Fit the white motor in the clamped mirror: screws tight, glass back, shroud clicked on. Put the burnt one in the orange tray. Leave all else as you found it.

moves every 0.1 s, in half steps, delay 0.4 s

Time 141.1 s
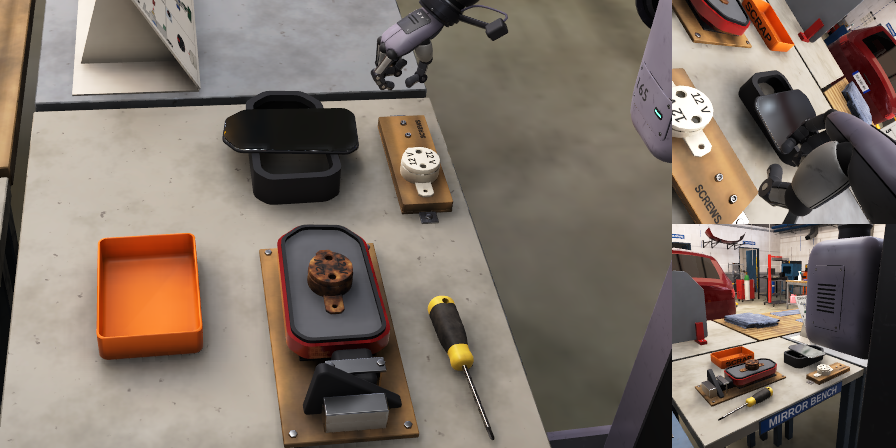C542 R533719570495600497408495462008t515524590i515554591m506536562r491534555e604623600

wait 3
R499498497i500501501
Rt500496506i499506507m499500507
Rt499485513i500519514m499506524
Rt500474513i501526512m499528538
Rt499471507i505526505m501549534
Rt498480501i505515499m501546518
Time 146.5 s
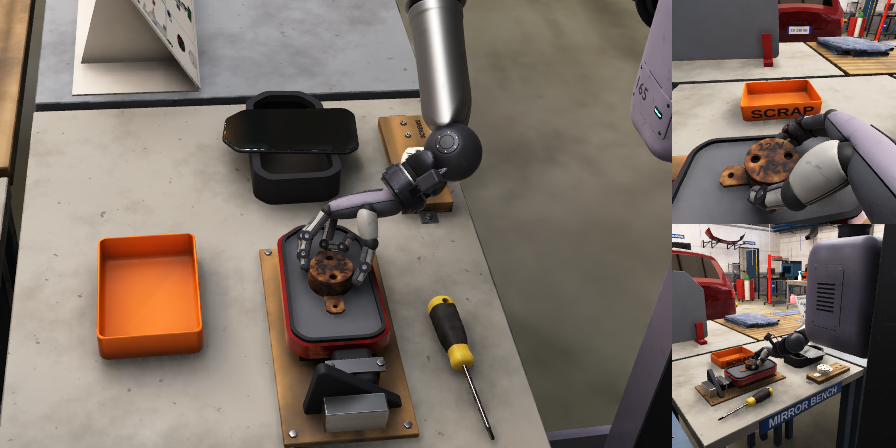C542 R510725485473567430407500536051t513506604i520569605m505569605r491534556e544661571

Rr500500498
Rr500500498
hold
Rr500500498
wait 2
Rr500501498
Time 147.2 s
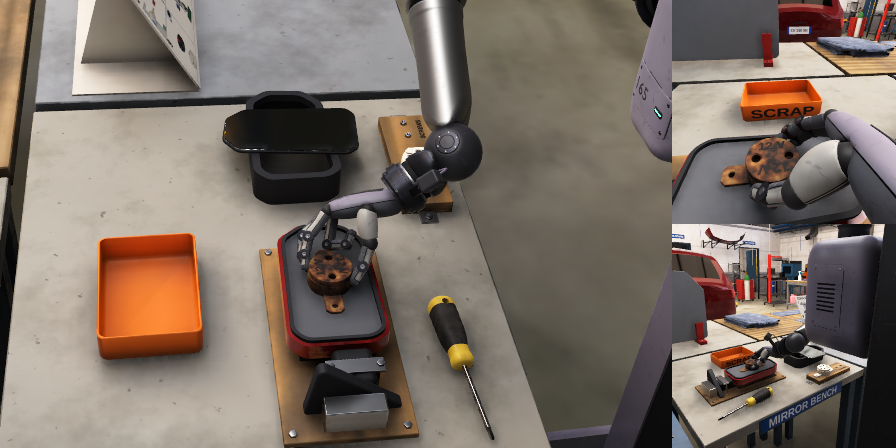C542 R510725485473567430407500536047t513509605i520568606m505569605r491534551e544661571

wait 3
R503488499t502521497r500501499
R503474499
R501450498e504478517
R502434497e505472519
R502446497
R503468499
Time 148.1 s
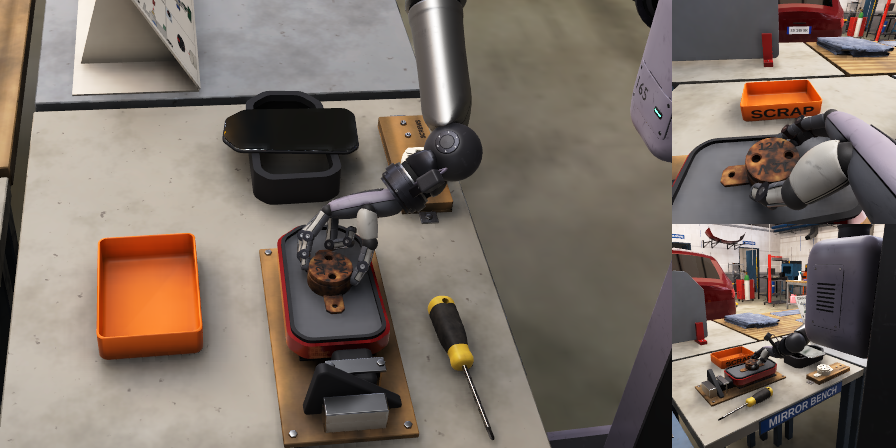C542 R510725485474567430407500536047t513509605i520568606m505569605r491535548e544661571

R501488498
hold
hold
R454500495500514500500
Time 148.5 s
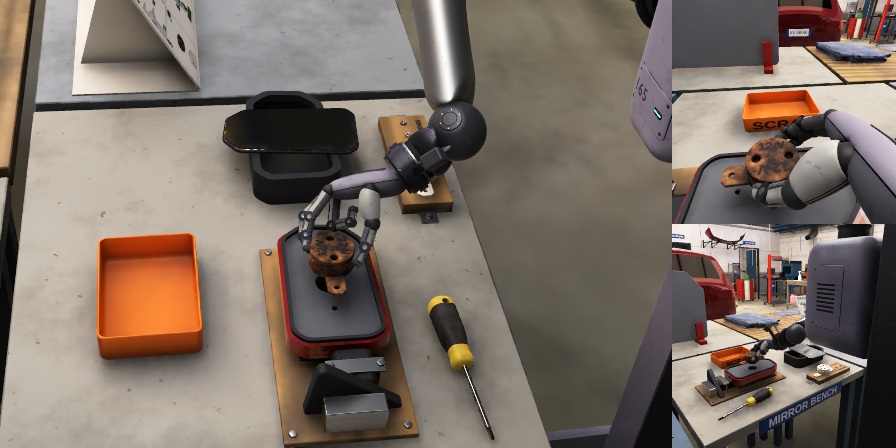C542 R510717485473567430407500536047t513509605i520568606m505569605r491536547e544657574

R408502493500528500500
R371502489499538502500
R360502487501542503500e462506432
R357500487501542503500e464512424
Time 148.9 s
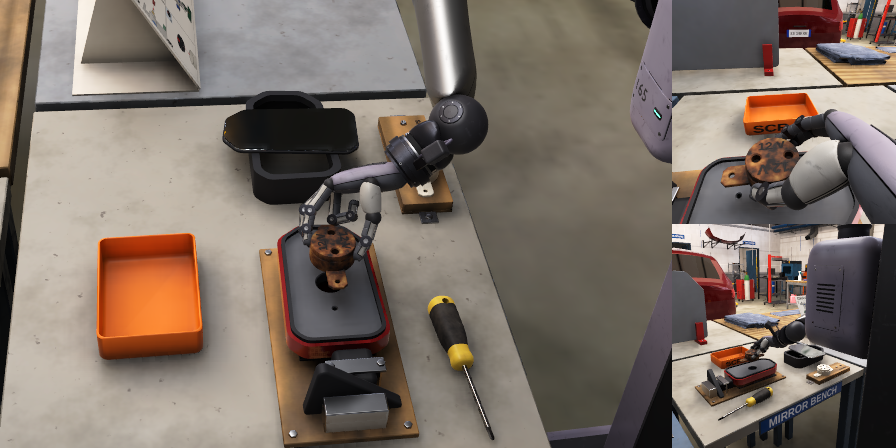C542 R510715485473567431407500536047t513509605i520568606m505569605r491536547e545656574

R359500488501542503500e468514419
R359502488501540503500e470516411
R362506488499538502500e475518407
R374516491499528502500
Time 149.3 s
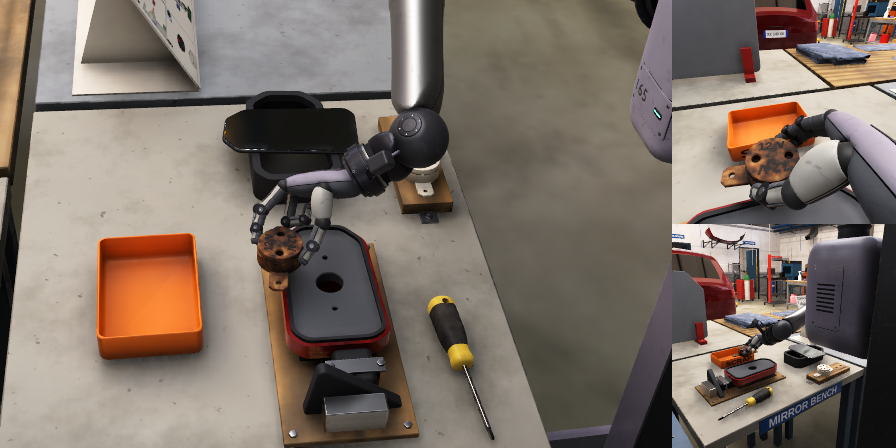C542 R492716484461567436414500552047t513509605i520568606m505569605r491536547e539656566

R395522492
R432518496502508501500
R466510498
hold
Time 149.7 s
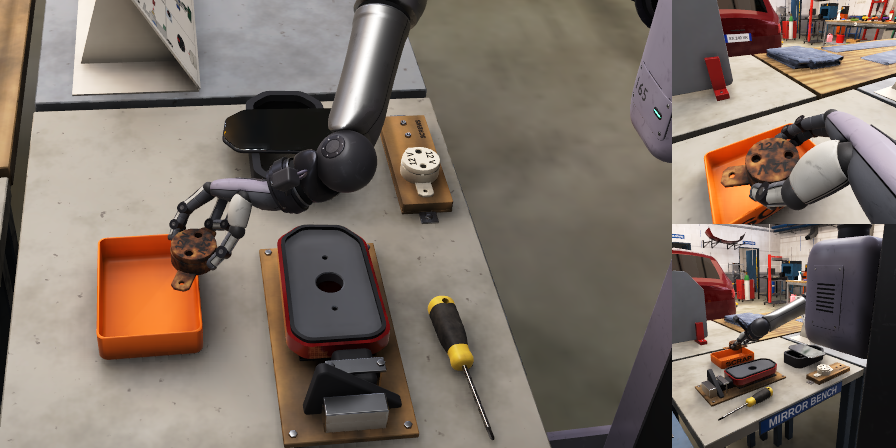C542 R467717483447566447429499570047t513509605i520568606m505569605r491536547e534659552

hold
hold
hold
R503524499499500502500
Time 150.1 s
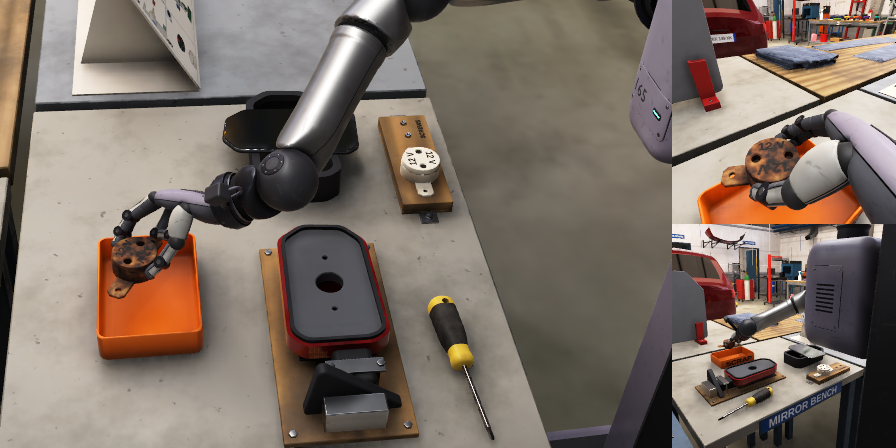C542 R453720482443566451434499575047t513509605i520568606m505569605r491536547e532661541

R503550499
R506568499
R504568498
R503554499
R503540499t502516498i499491499m500493499
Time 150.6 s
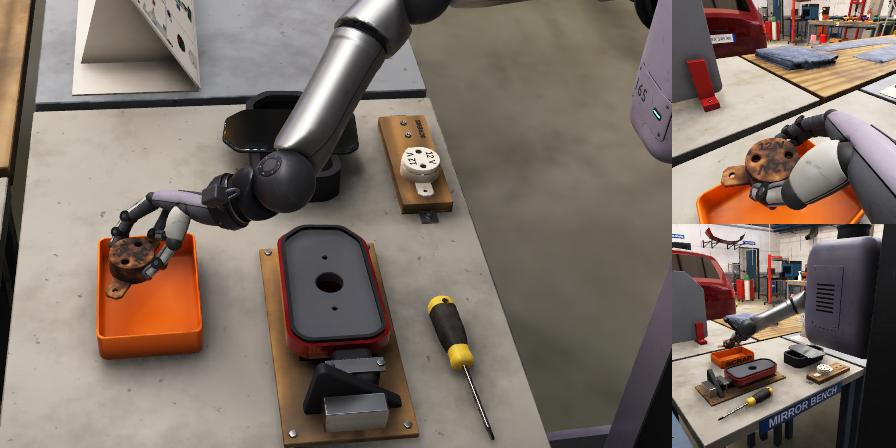C542 R452721482442566451434498576047t513509605i520568606m505569605r491536547e532662541

R503522499t501505500i500497500m500497500
Rt500499500i500501500m500501500
R503502499t499498500i500502500m500502500
Rt499497500i500503500m500504500
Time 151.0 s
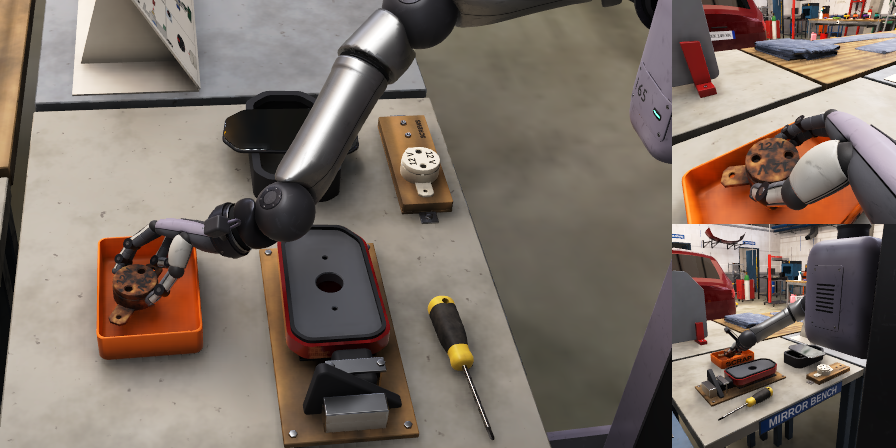C542 R453732482442565451434498575047t513509605i520568606m505569605r491536547e534668536

Rt499496500i500504500m500504500
Rt500493500i500509500m500507500r500499504
Rt500495500i500507500r500498505
Rr500498506
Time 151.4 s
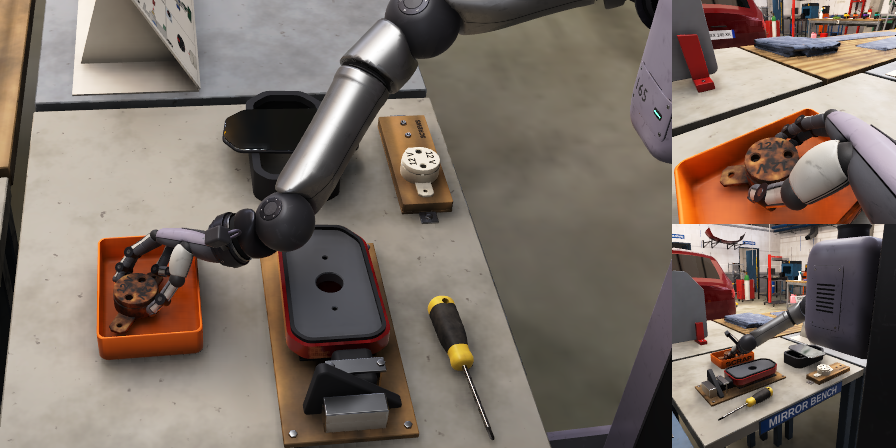C542 R453735482442565451434498576051t513507605i520570606m505571605r491536547e535670535

Rr500499504
Rr500500503
Rr500500502
hold
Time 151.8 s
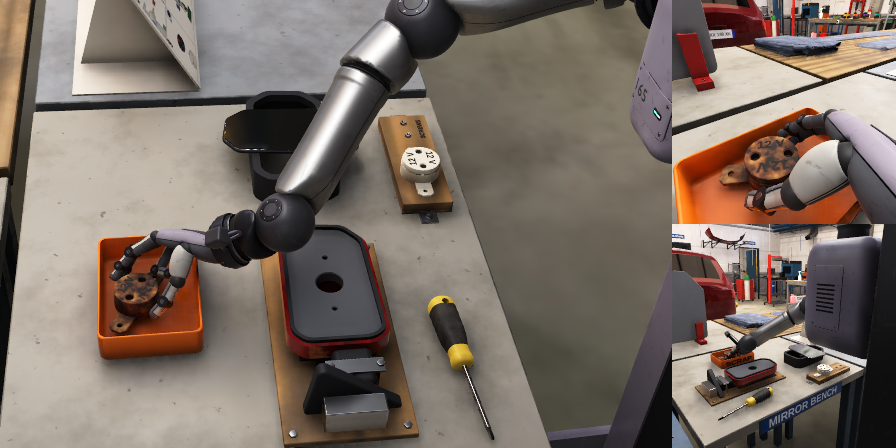C542 R453735482442565451434498576064t513501605i520578606m505577605r491535550e535670535

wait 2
R503460499
R504424500500498500500t500497500i499503500m500503500e488462542
R514398511499496502500
R534400525499492502500m500503500
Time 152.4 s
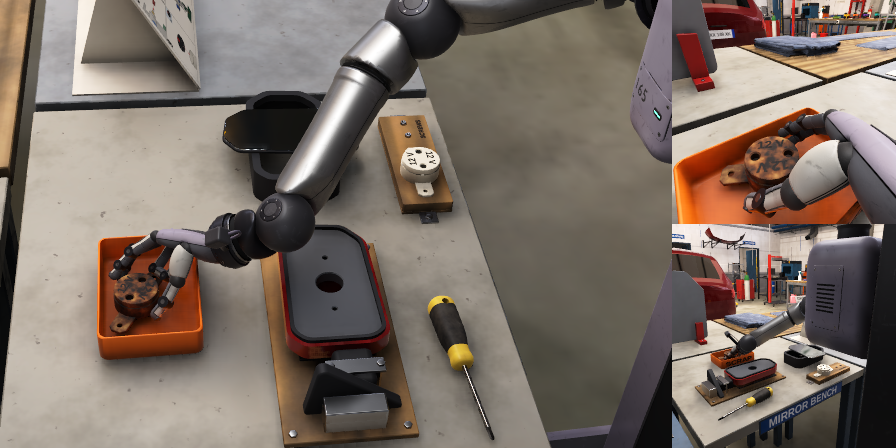C542 R453735482442565451434498576066t513500605i520579606m505578605r491534555e535670535

R569426556497486501500
R600454582497478501500
R625480603494472501500e561470664
R635492609494470501500e582478661
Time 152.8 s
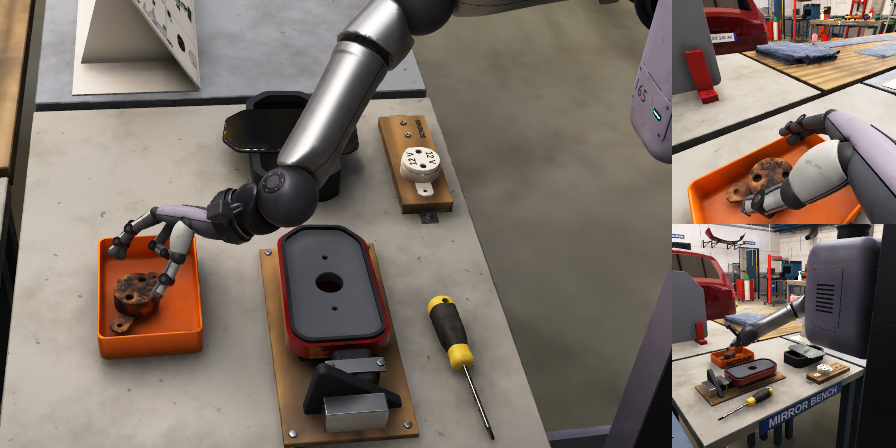C542 R454724483443565450434498575071t513497605i520582606m505581605r491534555e533665540

R639498609494468501500e604482656
R638498608494468501500e621480643
R638500608494468501500
R638500608494470501500
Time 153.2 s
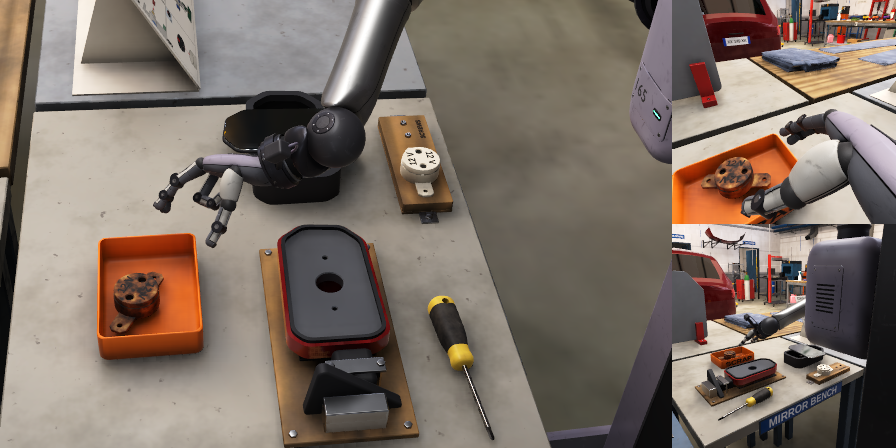C542 R470716496449564443425499566072t513497605i520582606m505582605r491534555e537657562

R638500608496470502500
R634500606496470502500
R622500596496472502500
R609500586497474501500
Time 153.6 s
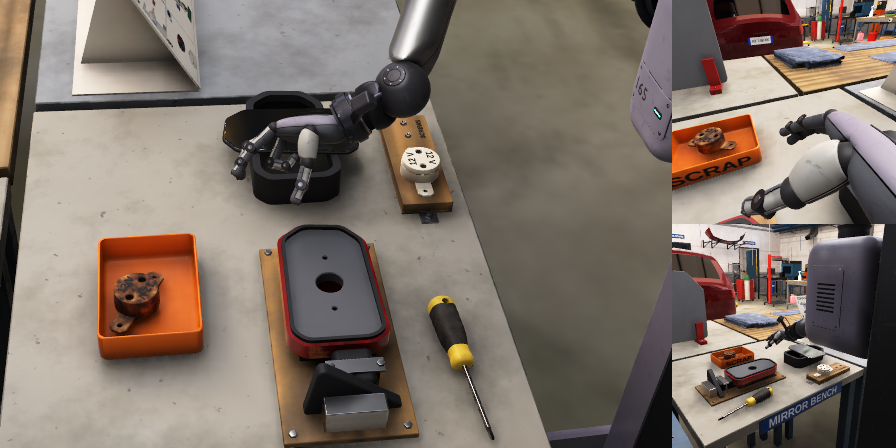C542 R493716514459561432415500552072t513497605i520582606m505582605r491534555e556653587

R596500578497476501500
R585504569498480499500
R576510563498484499500e593476498
R573512557498486499500e553466495
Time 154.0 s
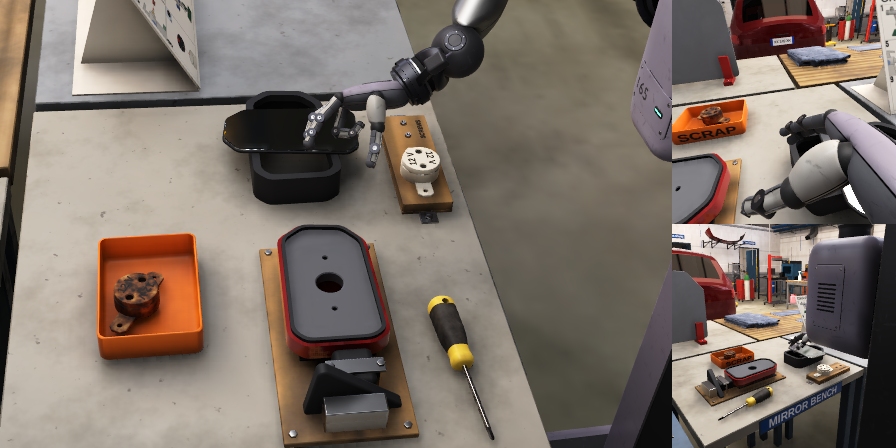C542 R515715531469559425407499537072t513497605i520582606m505582605r491534555e584647601

R572520554498486499500
R574538555
R567548548498492499500
R547538531
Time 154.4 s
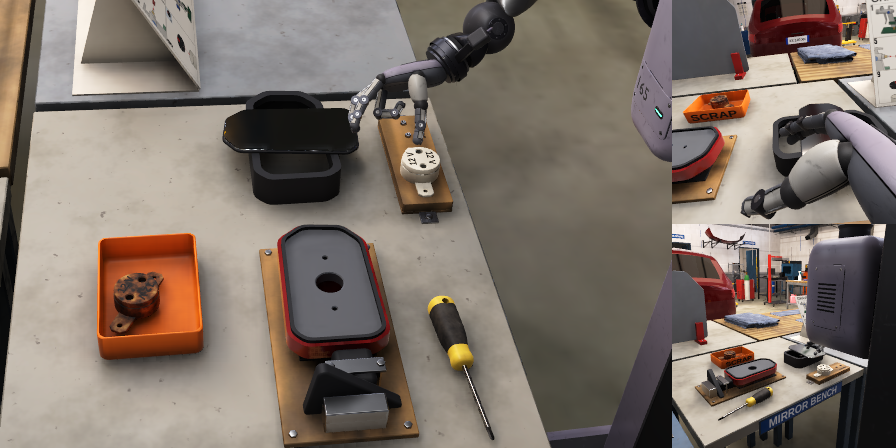C542 R530716543477558421404499527072t513497605i520582606m505582605r491534555e605643602

hold
hold
hold
hold
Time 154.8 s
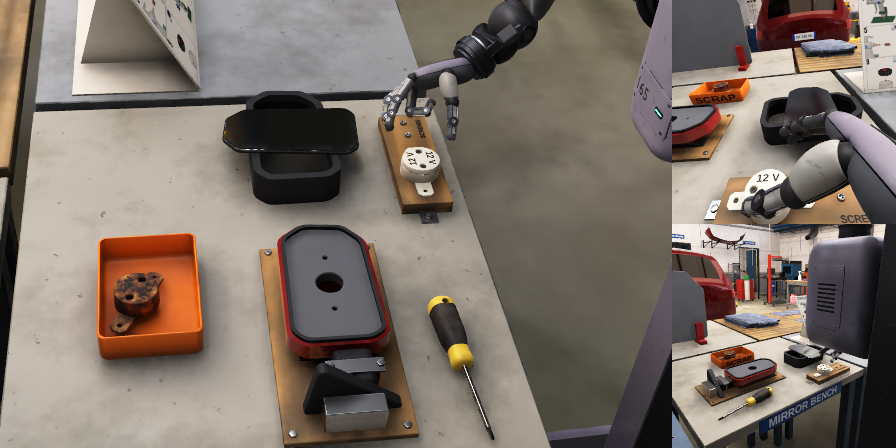C542 R542722552482557420402500522072t513497605i520582606m505582605r491534555e607637602

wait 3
R497498498
hold
R497500498
hold
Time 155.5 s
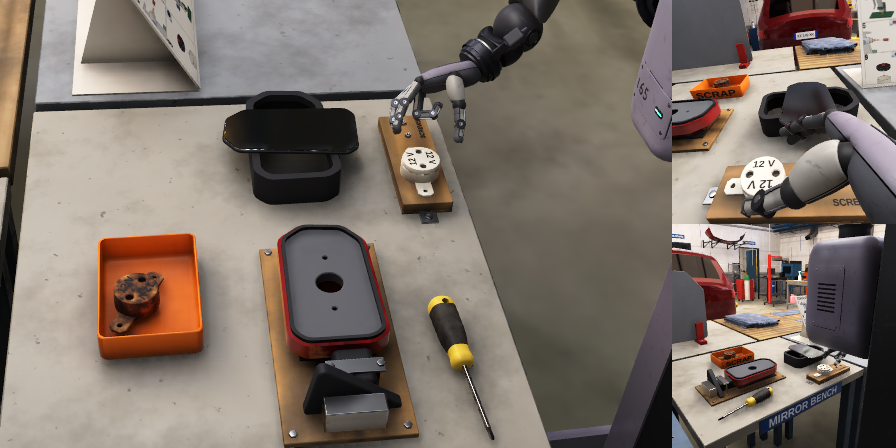C542 R543724553482557420402500521072t513497605i520582606m505582605r491534555e606637602

hold
hold
R496522483502502501500i500501500
R492544471t500506501i500498500m500497500
R491554469t500502500m500498500
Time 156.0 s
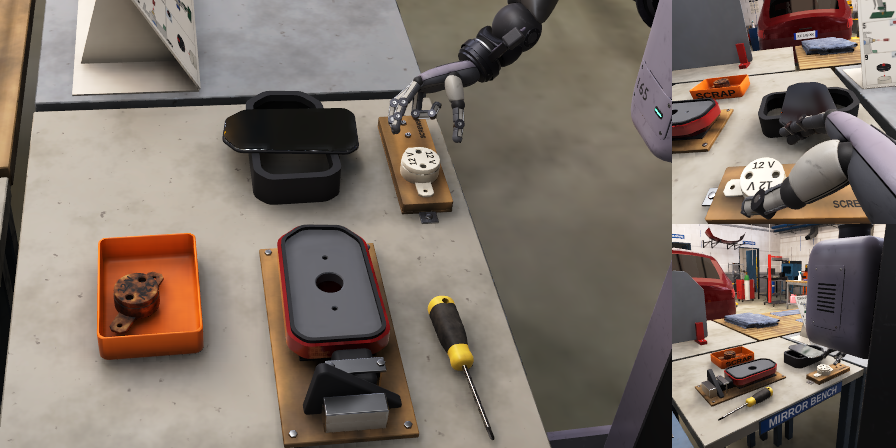C542 R543724553483557420402500521072t513497605i520582606m505582605r491534555e606637602

R494548475t500505500m500497500
R497532486t500512501i500495501m500494500r500500498
Rt500501500i500499500m500498500r500500501
Rt500496499i500501499m500502500r500500501
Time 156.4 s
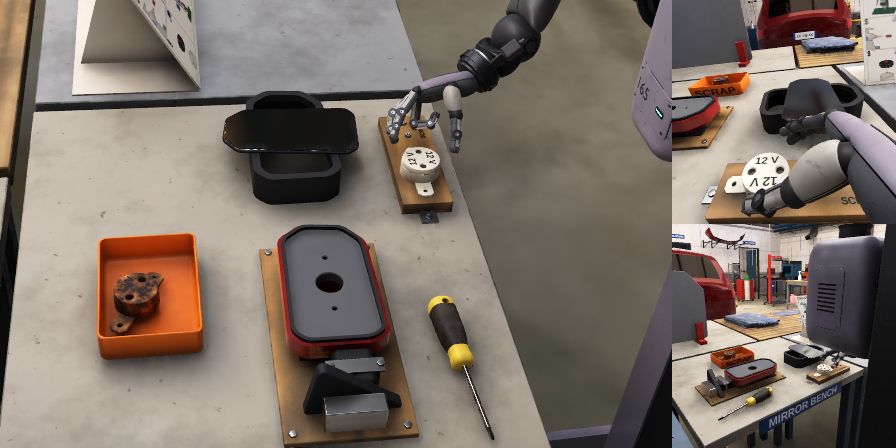C542 R542728550482557420402500522069t513499605i519581606m505580605r491534555e603640602

Rt500497499i500500499m500496500
Rt500500499i500497499
Rt500503500i500495500m500495500
Rt500504500i500495500m500495500
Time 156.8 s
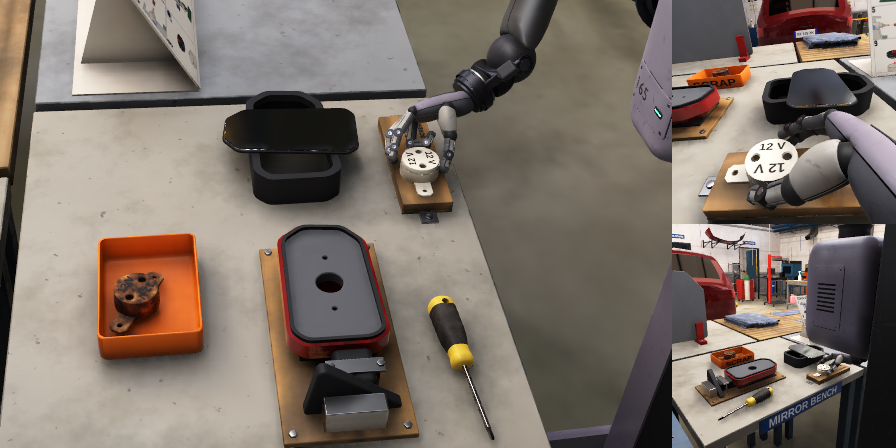C542 R542733548482557420403500522059t513505606i519578606m505576605r491534555e596644602

Rt500505500i500494500m500495500
Ri500495500m500495500
Rt500504500i501495500m500498500
Rt500499500i501495500m501500500
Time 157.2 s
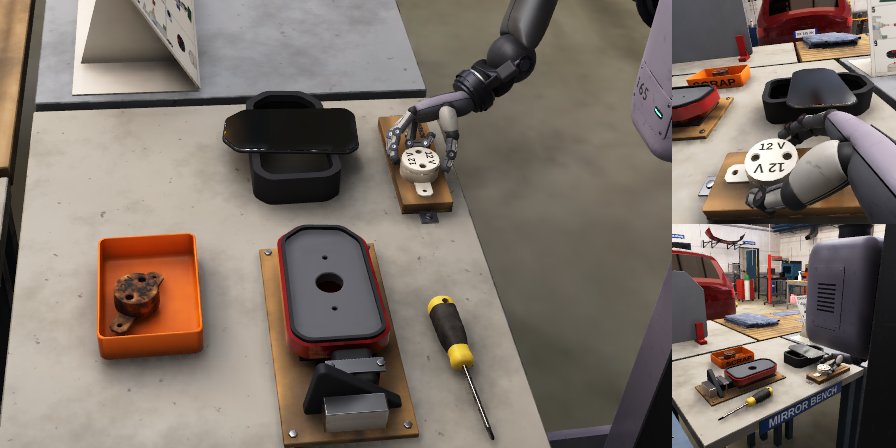C542 R542733548482557420403500522057t513504605i519575605m505573605r491534556e596644602

Ri501500500m500499500
Rt500508500i499497500m500496499r500500499
Rt501518499i499494500m500492499r500500497
Rt501523497i499491499m500490498
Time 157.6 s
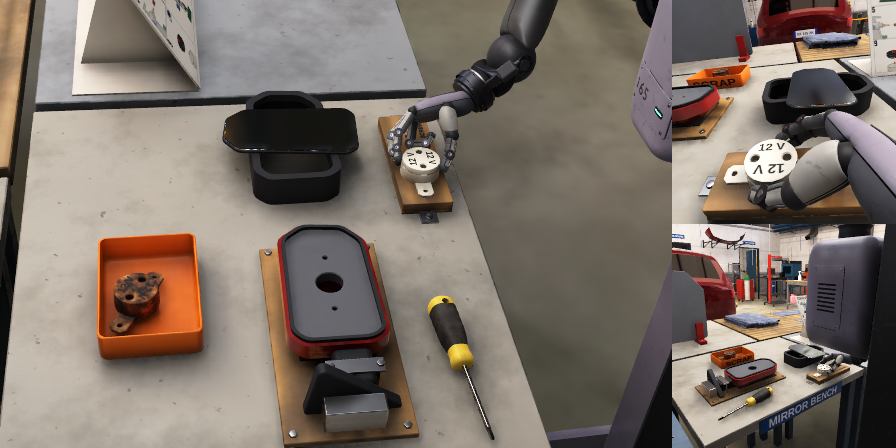C542 R542733548482557420403500522050t513506605i520569605m505570606r491534556e596644602

Rt501521497i499490499
Rt501521497i499489499m500488498r500500498
Rr500500498
Rr500500498
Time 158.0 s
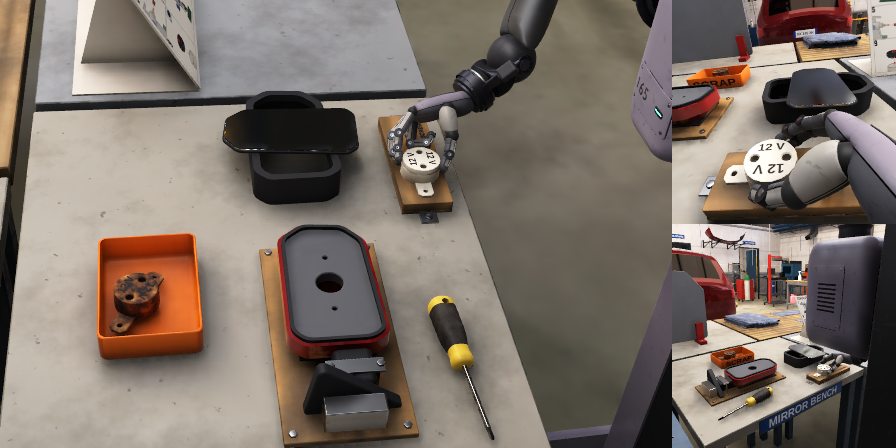C542 R542733548482557420403500522048t513508605i520569605m505569605r491534554e596644602

hold
Rm499489497r500500498
hold
hold
Rt502521497r500501498
R501500498
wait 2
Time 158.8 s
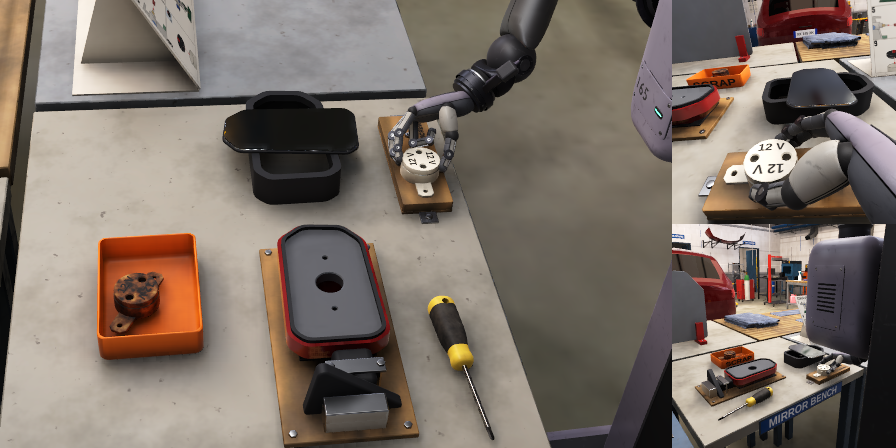C542 R542733548482557420403500522047t513508605i520568605m505568605r492534549e596644602

R501490498t501521497r500501499
R499478497
R499462497
R500450496
R501436498
R501434498
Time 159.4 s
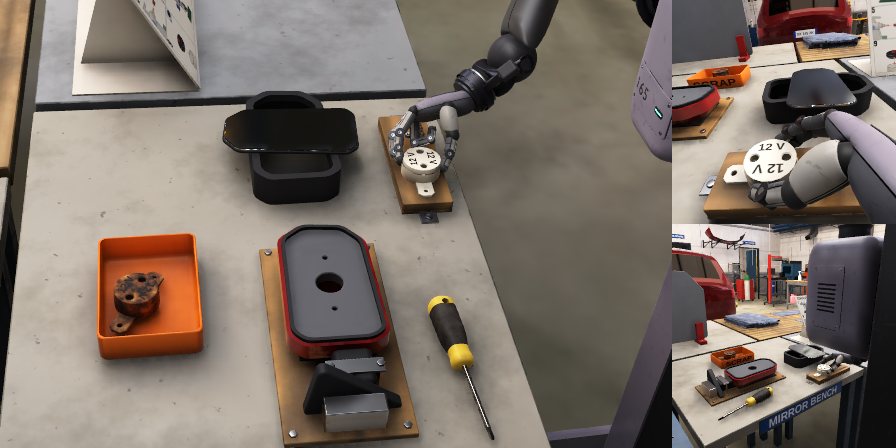C542 R542733548482557420403500522047t513508605i520568605m505568605r491535547e596644602

R501450498
R499472497
hold
hold
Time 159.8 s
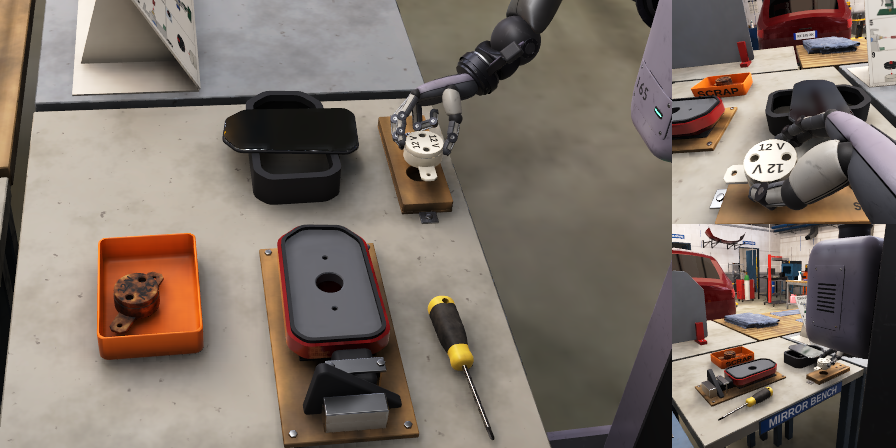C542 R542724548482557420403500522047t513508605i520568605m505568605r491536547e604640602

hold
hold
R480496460
R461490422
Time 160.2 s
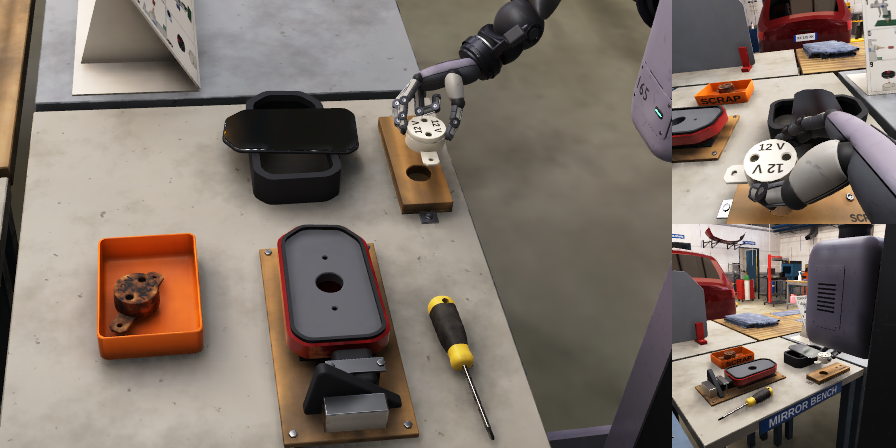C542 R542719548482557420403500522047t513508605i520568605m505568605r491536547e609636602

R445484391
R443484383t500521497m501490498r500501500
R444488381
R443492376
R437496370
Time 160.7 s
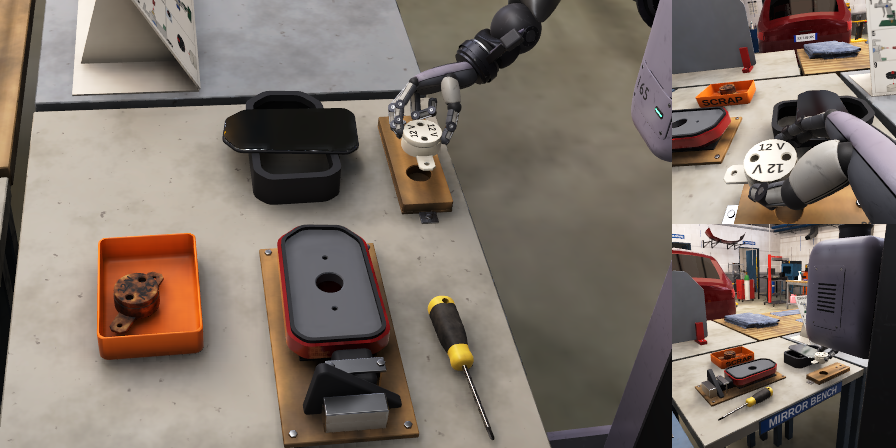C542 R539719544481557420403499523047t513508605i520568605m505568605r491536547e608639602

R436498364502498501500
R435502361e325528423
R433502360e338526405
R436502364502498501500e360526392
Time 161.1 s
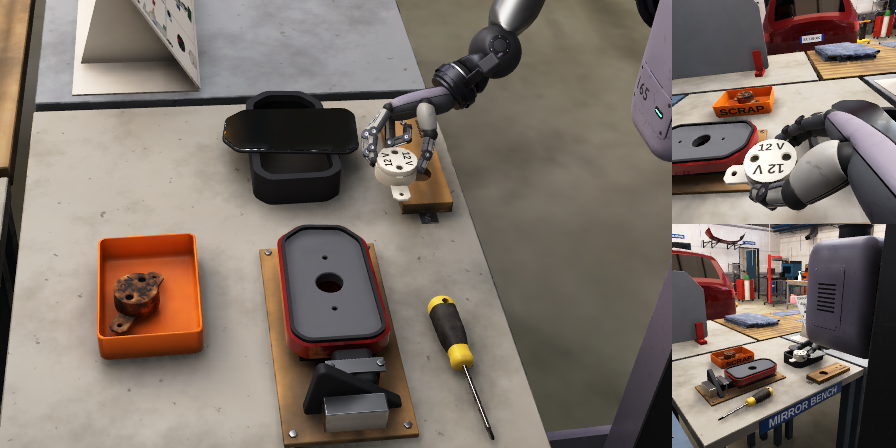C542 R529717524482557420402499522047t512508605i520568605m506568605r491537547e592647602

R446516385
R462530413
R479530450499500502500
R491516476
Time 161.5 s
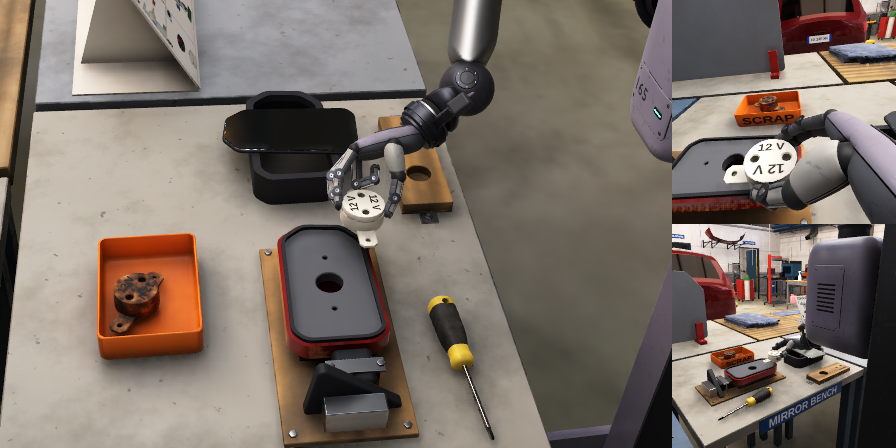C542 R518717502482557420402499521047t512508605i520568605m506568605r491537547e562651591

hold
Rt503521497m499489498
hold
hold
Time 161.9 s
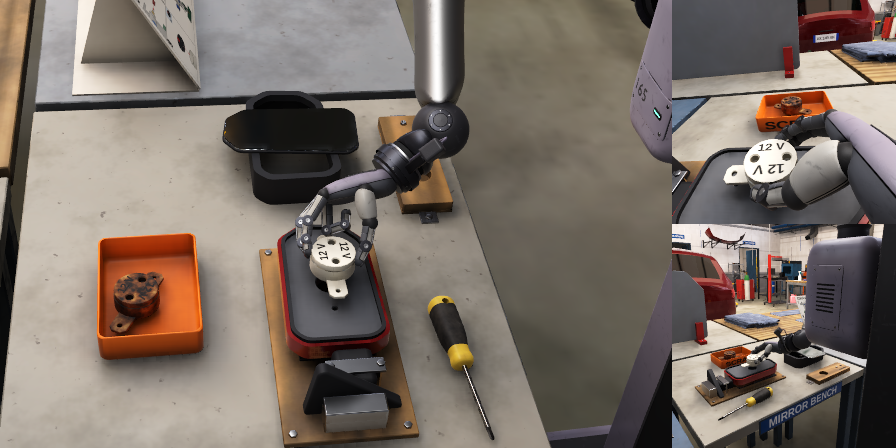C542 R510721486483558420402498520047t512508605i520568605m506568605r491537547e547655577

hold
hold
R503498499
hold
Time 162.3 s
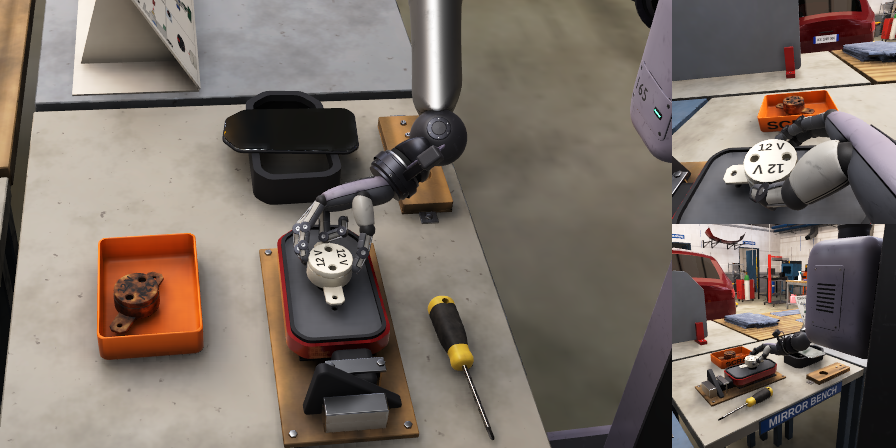C542 R509721485482557420402498520047t513508605i520568605m505568606r491537547e546656576

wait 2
R503500499
R503504499503500499500
R503508502504500500500
R503510499
R503510499
R501510498
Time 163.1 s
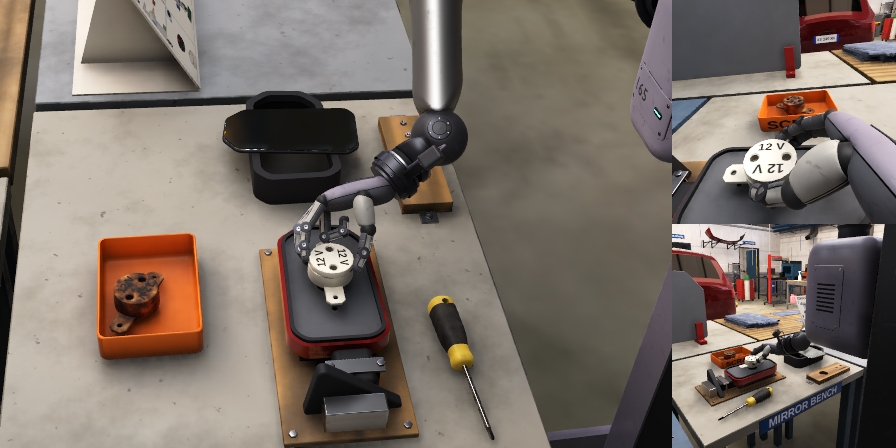C542 R510722485482557420402498520047t513508605i520568605m505568606r491537547e546656576

R501512498
R501512498
R501510498t500521497
hold
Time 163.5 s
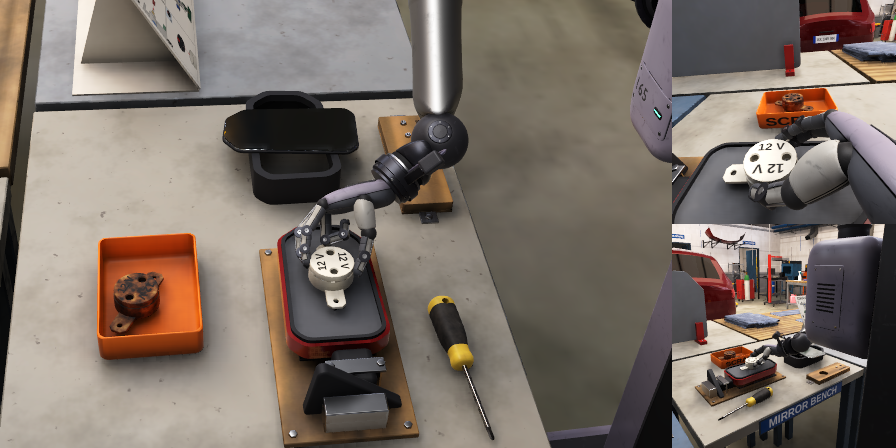C542 R510723485482559421402497520047t513508605i520568605m505568606r491537547e546657575

hold
hold
hold
Rt499516498i499492499m500492498
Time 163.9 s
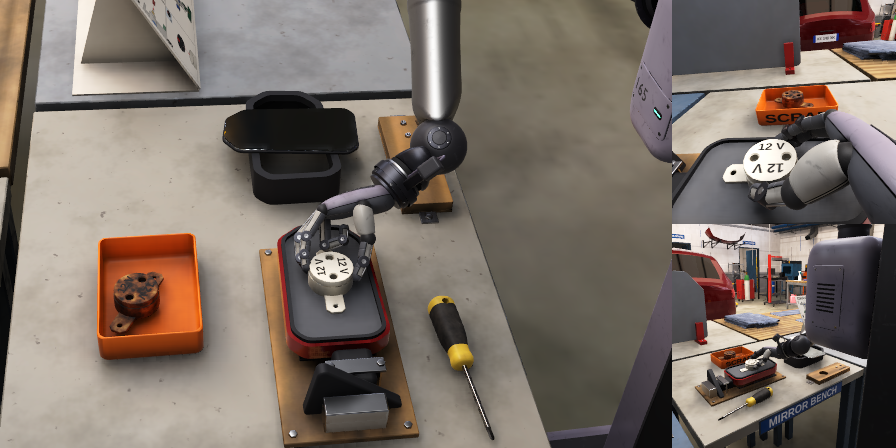C542 R510725485482558421402497520047t514508605i520568605m505568606r491537547e545658575

Rt500505500i500497500m500497500
Rt500499500i500501500m500501500
R501500498t500498500i500502500m500502500
Rt500497500i500503500m500503500
Rt500496500i500504500m500504500
Rt499491500i500510500m500511500r500499504
Rt499494500r500497505
Rr500498505
Rr500499504
R501496498r500500504
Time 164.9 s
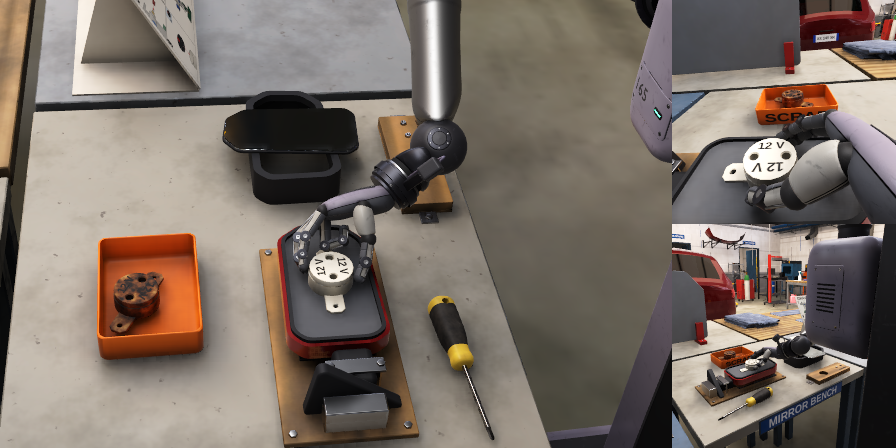C542 R510726485482559421402497520057t514503605i520573606m505573606r491537547e545658575

R501480498
R502464501503500499500
R503448514507498500500m500499500
R508440526513494501500
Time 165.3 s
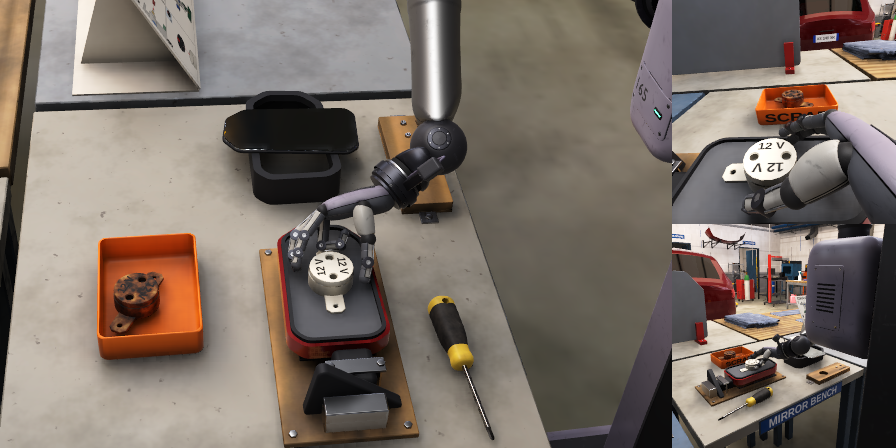C542 R510726485482559421402497520070t513498605i520580606m505581606r491534553e545658575

R512436542520490503500
R515438549524486503500
R512454538
R507474519511494502500
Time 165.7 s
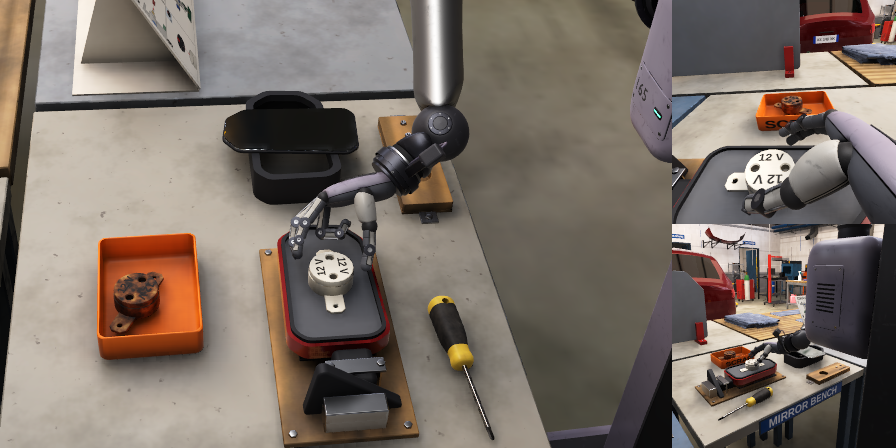C542 R510720486483560422402497520070t513498605i520580606m505581606r491534555e546655576

hold
hold
hold
R501500498
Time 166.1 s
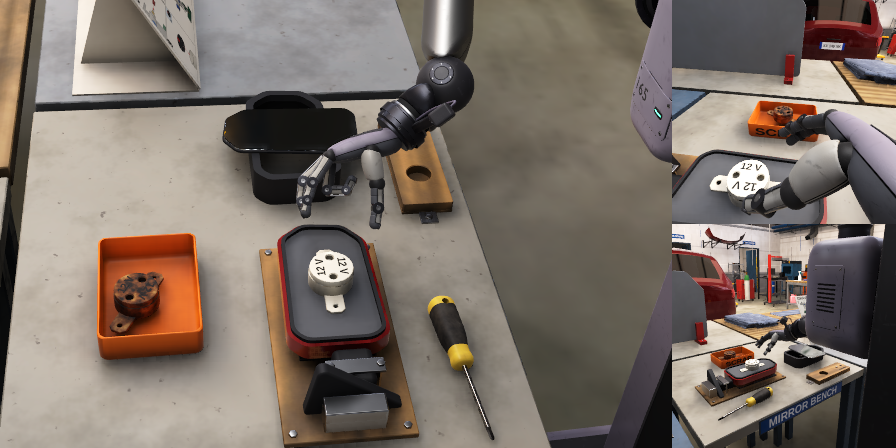C542 R512711494486569428401494513069t513498605i520580606m505580606r491534555e552645584

Rt500499500
Rt500498500i498503500m499487497
Rt500495499i496506499m499468486
Rt500493499i494507499m500460467
Rt500493499i495505499m501472462
Ri497503499m501488475
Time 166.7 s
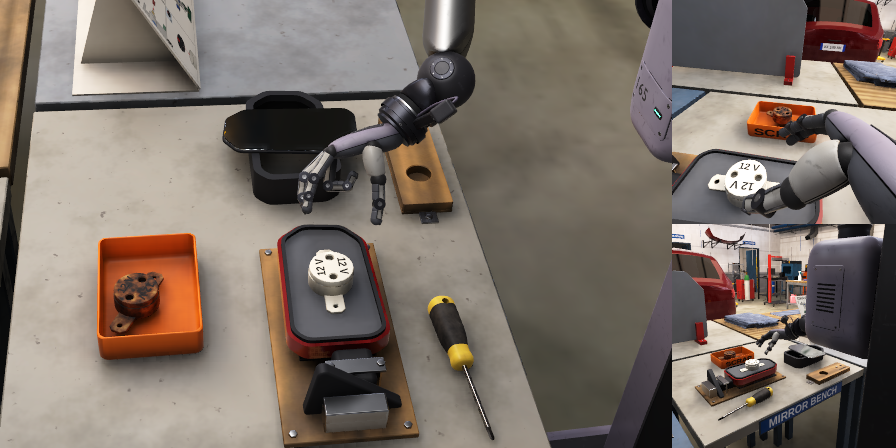C542 R512710494486569429401493513070t513498605i520580606m505580606r491534555e553644585

hold
Rm500499495
hold
hold
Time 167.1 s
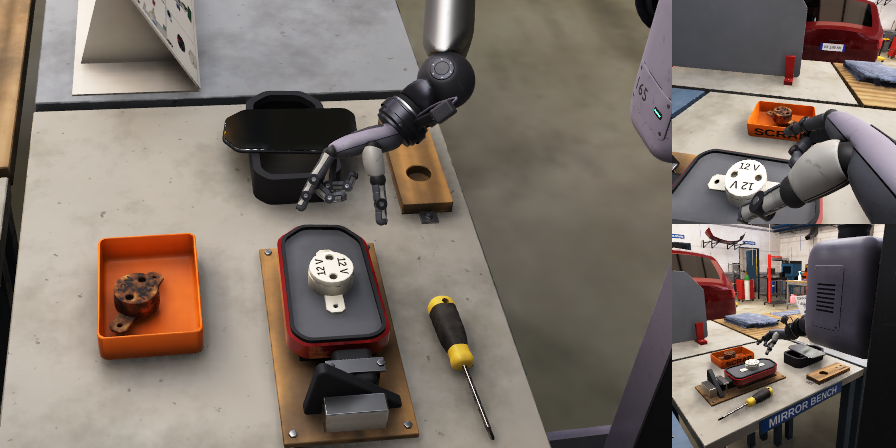C542 R512710494486569429401493513060t513491604i514588604m505539575r491534555e553644585

hold
R504502505t500502501i500499501
R514512539509494501500t500509500i500492500
R528524581518490502500t500514495i500489495e578504557
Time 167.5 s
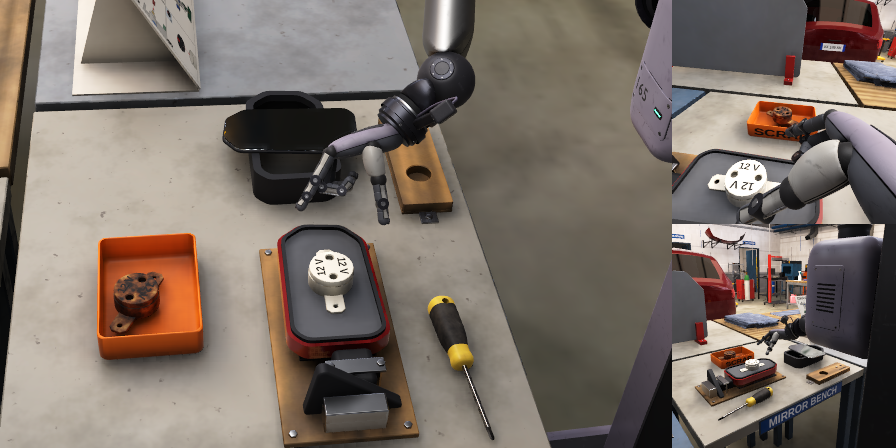C542 R512710494486569429401493513060t513489603i513588604m505537563r491534555e553644585

R539530616530484504500t500512494i500486488e617506577
R545528629537480504500i500489487
R545522622542476505500i500490492
R542518608541476506500i500490497e656534549
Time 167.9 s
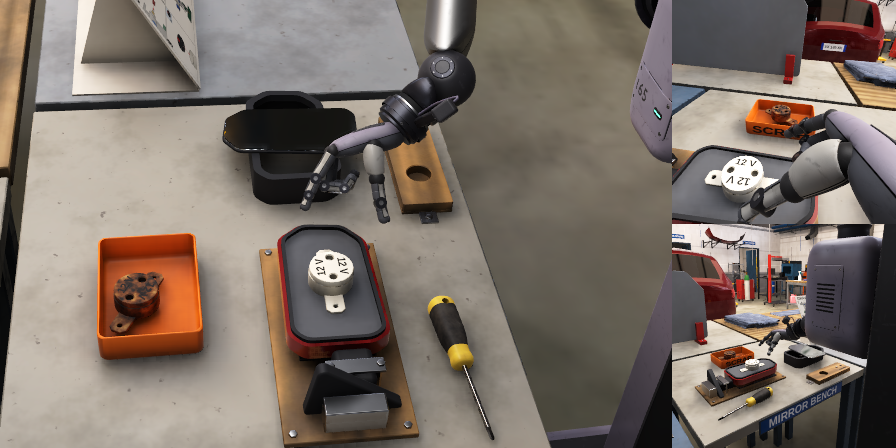C542 R513712497487571431401493511054t513493604i513582605m505537562r491534555e554644586

R540516602541474506500t499495490i501489500e639524529
R543516618548472506500t499500488i501489500e623494517
R547518634554470507500t500509491i501495500
R550520644559468508500t500510494i500496499
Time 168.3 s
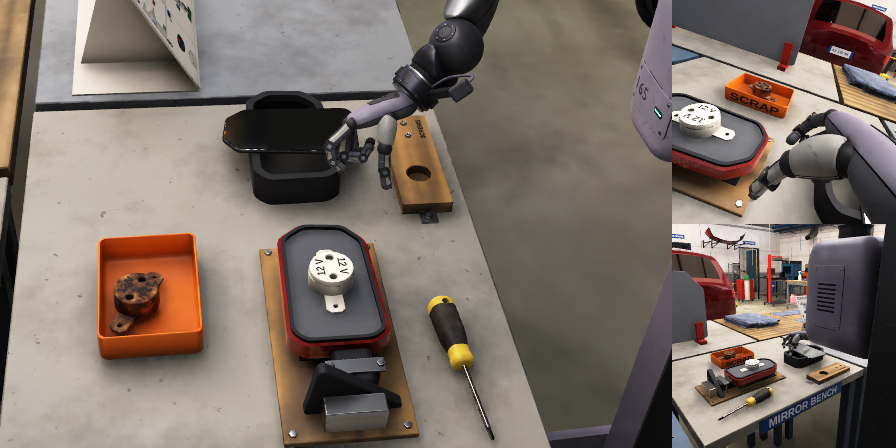C542 R520717519493584446401490498030t514509607i513567592m505537562r491534555e576645599

R550524641559468508500t500509497i500498500
R545534629550472507500t501510499
R540548611539478505500t500502500i500498500
R530560589t500498500i500500499
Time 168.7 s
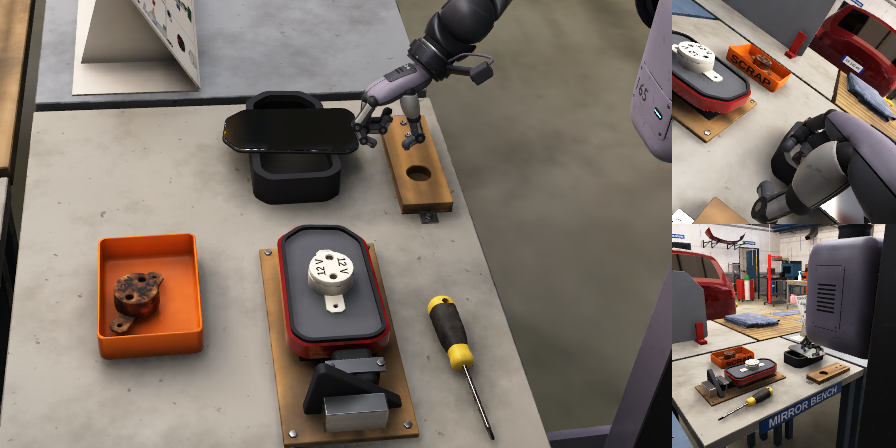C542 R528720540496595469403489480022t513511592i514556592m505537562r491534555e599646602

R522562563512494500500t501503500
R514544534t501504500
R506522513i500500501
Ri500500501
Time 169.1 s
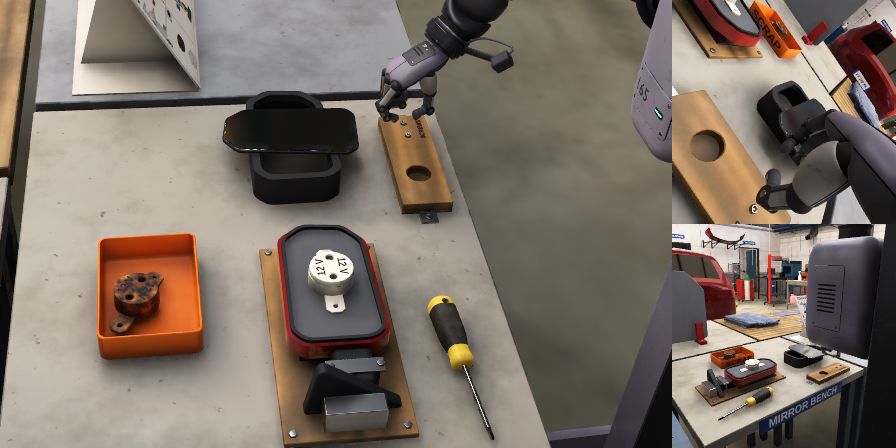C542 R536726562495600495407493463013t514519591i515554592m505537562r491534555e609637602

Rt500504498i501495498m500500499r500500499
Rt500501500i500499500m500500501r500499500
Ri500501500m500500501
Rt500500501m500500501r500500501
